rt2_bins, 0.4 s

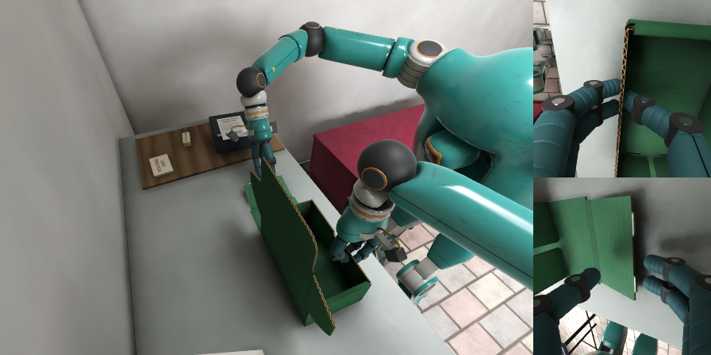R 571 -182 46, 2 50 -87, -2 -87 -50, 42, tips 0 -30 146, 12 29 147, -12 29 147. L 522 112 63, 0 0 -100, 100 2 0, 0, tips 0 6 144, 12 -7 146, -12 -7 146. Base. Camera 768 291 530, -27 -66 -70, -92 38 0

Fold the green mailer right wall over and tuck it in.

0 127 161 120 129 128 128 170 128 128 128 128 128 128 128 128 128 128 128 128 128 128 128 254 128 128 128 128 128 128 128 128 128 128 128 128
